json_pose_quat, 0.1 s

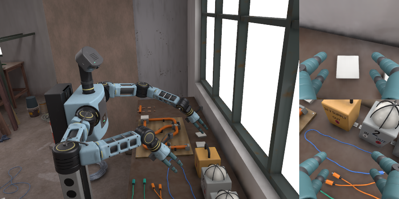R 460 -302 170, 49 29 -82, 50 -87 0, 80, tips 19 -48 131, 19 48 131, -19 48 131, -19 -48 131. L 704 212 71, 56 12 -82, 20 -98 0, 80, tips 19 48 131, 19 -48 131, -19 -48 131, -19 49 131. Base. Camera 391 -1237 832, -1 94 -35, 100 -1 -6
{"right": {"position": [0.460, -0.302, 0.170], "rotation": [0.078, -0.922, -0.247, -0.289], "gripper": 0.080, "thumb": [0.019, -0.048, 0.131], "index": [0.019, 0.048, 0.131], "middle": [-0.019, 0.048, 0.131], "ring": [-0.019, -0.048, 0.131]}, "left": {"position": [0.704, 0.212, 0.071], "rotation": [0.031, -0.949, -0.098, -0.299], "gripper": 0.080, "thumb": [0.019, 0.048, 0.131], "index": [0.019, -0.048, 0.131], "middle": [-0.019, -0.048, 0.131], "ring": [-0.019, 0.049, 0.131]}, "base": [0.000, 0.000, 0.000]}

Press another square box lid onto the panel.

{"right": {"middle": [-0.019, 0.049, 0.131]}, "left": {"position": [0.704, 0.213, 0.071], "middle": [-0.019, -0.049, 0.131], "ring": [-0.019, 0.048, 0.132]}}
